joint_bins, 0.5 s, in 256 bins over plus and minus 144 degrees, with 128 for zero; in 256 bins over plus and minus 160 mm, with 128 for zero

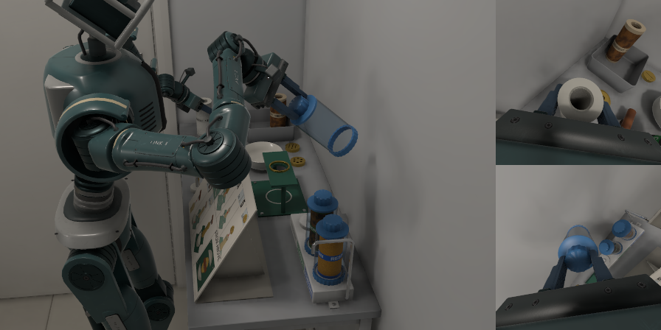R joints 104 41 -73 125 68 -93 -55, 463 -109 468, 73 11 -67, -44 -69 -58, 43. L joints 115 132 -139 103 -151 21 45, 267 645 97, 65 41 -65, 54 -84 0, 56. Torso joints 484. Base. Camera 267 -1341 1070, 6 85 -52, 100 -8 -1

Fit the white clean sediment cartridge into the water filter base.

128 128 128 128 128 128 128 74 118 120 138 136 137 129 125 107 128 128 128 128
